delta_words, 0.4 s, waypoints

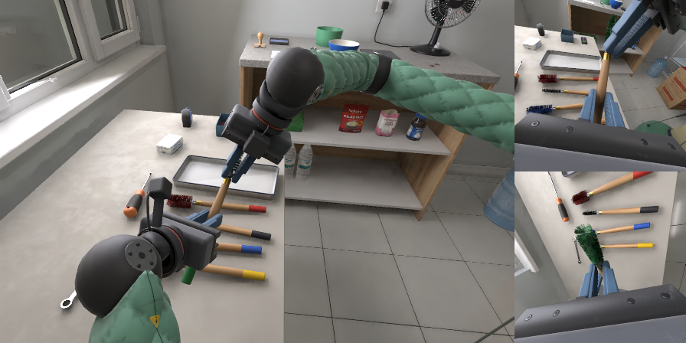R -34 323 432, -47 88 0, 88 47 -4, 11. L -69 377 364, 35 42 84, 92 0 -38, 16. Camera 577, 3 59 81, 100 -4 0

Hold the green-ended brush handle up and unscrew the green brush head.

R right 8 down 6 away 2 tipaway 14 ccw 24 tipleft 33 close 11 L right 1 down 1 ccw 1 close 16
